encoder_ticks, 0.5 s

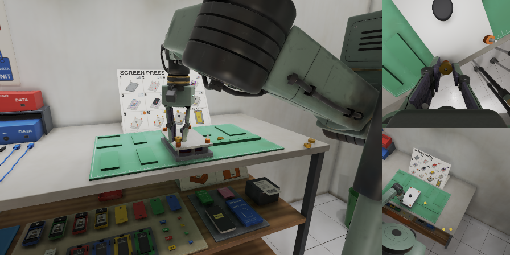R joints -105 109 79 115 69 91 -160, 530 293 86, 0 0 -100, -53 -85 0, 24. Torso joints 591. Base. Camera -40 462 284, 90 -33 -28, -34 -94 1
853,3284,2951,3359,2830,3086,224,24,591,0,0,2048

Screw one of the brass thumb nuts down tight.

855,3276,2946,3358,2835,3094,284,12,591,0,0,2048
